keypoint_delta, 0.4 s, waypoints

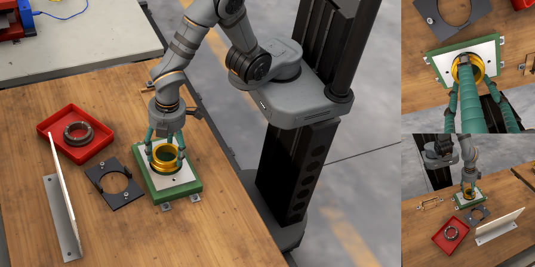R -29 1127 967, 0 100 0, -78 0 63, 83. Base. Camera 1209, 5 73 68, 100 -6 0

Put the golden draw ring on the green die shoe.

R501502500489500508509499492 B500500500
